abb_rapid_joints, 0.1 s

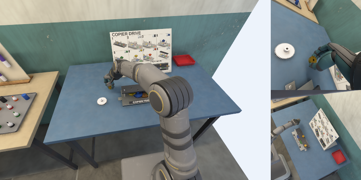R joints -9 26 12 89 13 32 -29, 551 212 60, -1 0 -100, 79 62 -1, 19, tips 12 23 104, 20 55 105, 5 54 105. Torso joints 441. Base. Head -9 47. Camera 19 146 574, 68 -11 -73, -16 -99 0
MoveAbsJ [-9.0,25.5,11.7,89.1,13.1,32.0,-28.9], vmax, fine, tool0;
g_MoveTo 19.1;
Set_thumb [11.7,23.1,104.1];
Set_index [19.9,55.3,105.4];
Set_middle [5.0,54.4,105.2];
Set_torso [441.2];
Set_base [0.0,0.0,0.0];
Set_head [-9.2,46.6];

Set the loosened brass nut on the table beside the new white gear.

MoveAbsJ [-21.4,27.2,0.3,93.7,5.3,22.0,-7.2], vmax, fine, tool0;
g_MoveTo 4.4;
Set_thumb [14.2,40.8,98.8];
Set_index [18.7,45.6,102.1];
Set_middle [4.8,46.4,102.2];
Set_base [-0.1,0.1,0.0];
